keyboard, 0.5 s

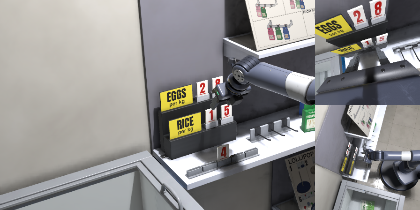R 165 719 1500, -29 75 59, 90 0 44, 52. Base. Camera 914, -3 43 90, 100 7 0

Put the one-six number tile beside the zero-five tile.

> d8 r8 s15 j1
